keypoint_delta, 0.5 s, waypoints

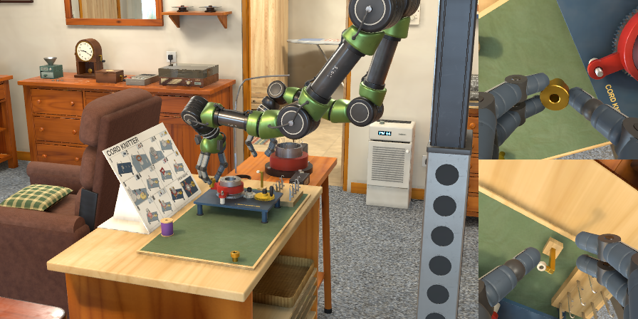R 74 649 2340, 0 100 0, 97 0 26, 31, tips 0 -25 145, 12 24 146, -12 24 146. L -97 637 1991, -6 100 -5, 77 7 63, 17, tips 0 16 145, 12 -17 146, -12 -18 147. Base. Camera 795, 0 28 96, 100 1 0

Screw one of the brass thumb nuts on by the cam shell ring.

R500500500t500500500i500500500m500500500 L572480637488499491504501521t500488495i500509497m500510497 B500501500
